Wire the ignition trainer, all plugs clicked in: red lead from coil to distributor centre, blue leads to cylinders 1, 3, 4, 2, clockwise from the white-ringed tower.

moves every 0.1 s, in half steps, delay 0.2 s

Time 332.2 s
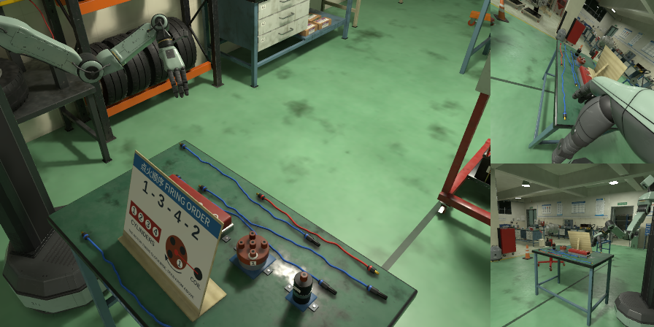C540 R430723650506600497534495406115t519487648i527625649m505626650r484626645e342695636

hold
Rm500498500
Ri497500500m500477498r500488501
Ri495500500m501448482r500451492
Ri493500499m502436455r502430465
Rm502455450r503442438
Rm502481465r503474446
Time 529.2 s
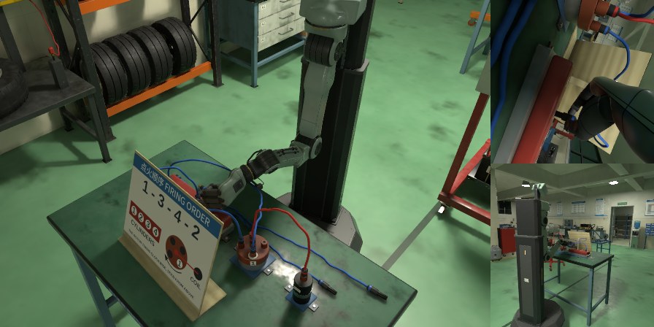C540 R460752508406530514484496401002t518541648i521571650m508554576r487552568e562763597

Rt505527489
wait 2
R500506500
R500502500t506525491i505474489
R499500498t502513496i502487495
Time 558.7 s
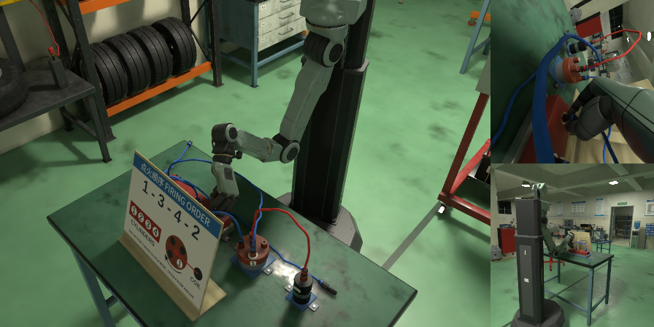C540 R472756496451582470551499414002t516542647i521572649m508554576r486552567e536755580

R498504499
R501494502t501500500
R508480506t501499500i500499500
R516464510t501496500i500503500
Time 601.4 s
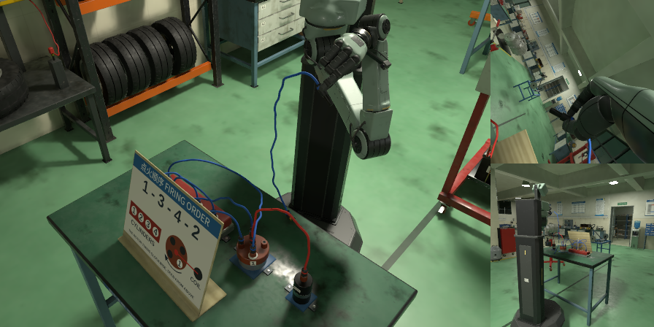C540 R544637490430563466482438423003t522539648i522568650m508554576r486552567e592700514

R410554507505534494500
R412556508503534497500
R416558511502530499500
R418560512502526501500
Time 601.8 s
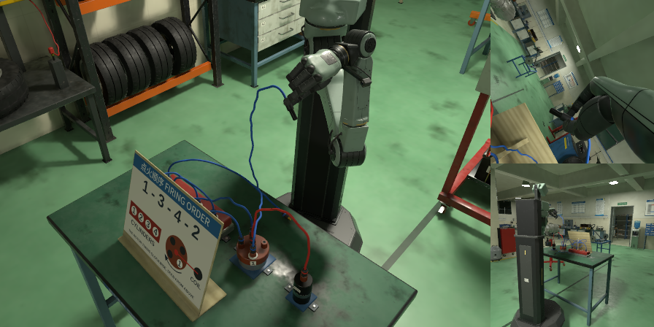C540 R524649492427567487459442429003t521539648i522568650m508554576r486552567e576711517

R419562514505518503500
R420564518507512502500
R423568521507506504500t501526490i505473488
R425570523511502507500t501523492i505476490m500501499
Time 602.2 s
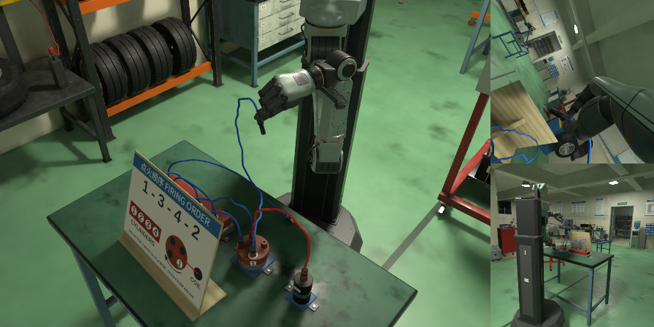C540 R506663496426567501449444434003t521539648i522568650m508554576r486552567e562724525

R430574525515498508500t500516495i503483494
R433574527516494510500t500515496i503485495
R433576529517492509500i503484494
R437578532520490511500t500518494i503481492
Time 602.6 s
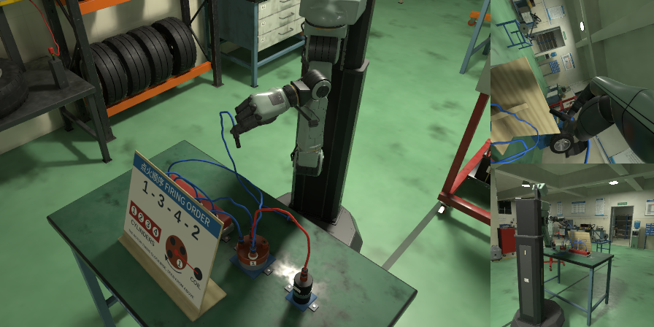C540 R489679501422562506453448428004t521539649i522569650m508555575r486552567e552740542

R439580533521488513500t500521493i503478491
R441582533522488512500t500524492i504476490
R442582535522486512500t501522493i504479492
R442582535522484512500t501524492i504476490
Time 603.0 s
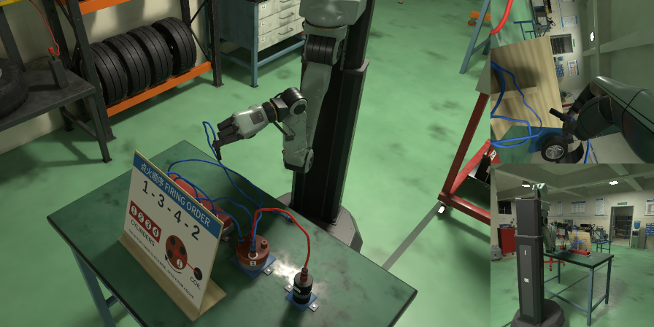C540 R475696508416554509464458417004t521538649i522568650m508555575r486552567e548753564

R442582535522484512500t501527490i504473488
R443584532522484512500t502529488i501471485
R445584531522482512500t506529489m500499501
R445584531522482512500t510528489
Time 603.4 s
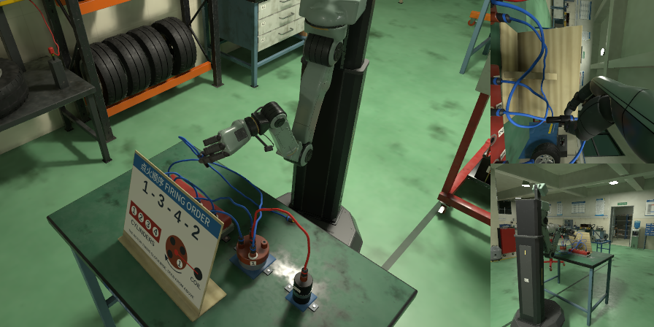C540 R462715516411545508477471407002t515540648i526567650m508555575r486552567e551760584

R448582528520482511500t511530489i504472487
R453578523517484509500
R463572517514486506500
R474564510514488504500t502529489i504473488
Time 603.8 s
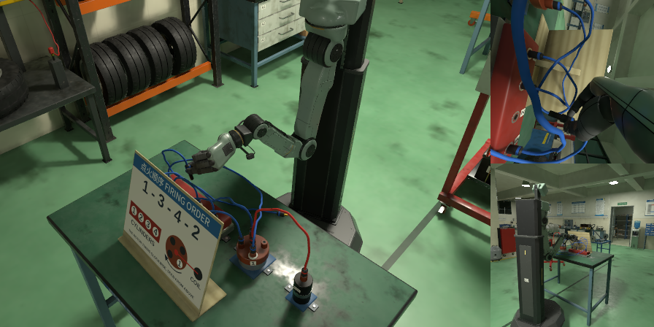C540 R450732522407537502492484402003t520538649i523567650m508554576r486552567e557763596

R482556503511490503500t501528490i504475489
R490548501509492501500t500521494i502481493m500501499
R496528499504494501500t501516495i502486495
hold
